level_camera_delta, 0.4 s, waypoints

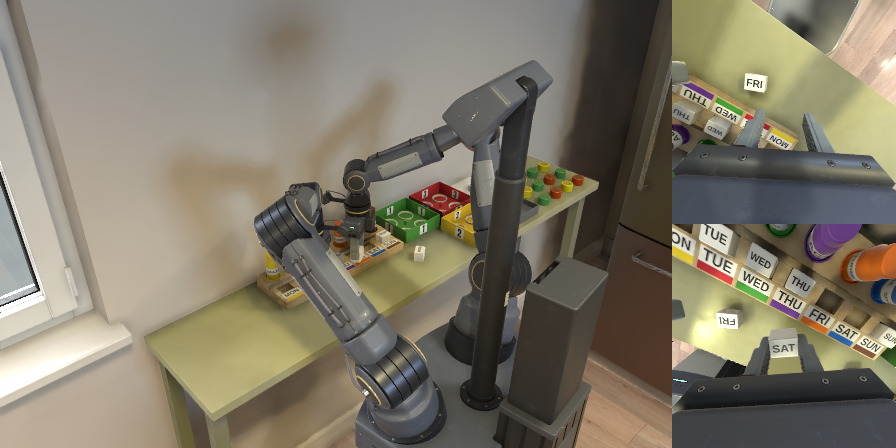R 35 956 1402, 0 100 -1, 30 1 95, 35. L -66 949 1281, 10 99 -4, -39 0 -92, 51. Camera 1053, -1 53 85, 100 2 0

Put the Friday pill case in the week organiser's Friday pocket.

R528519598500557500497 L552542534498510495500
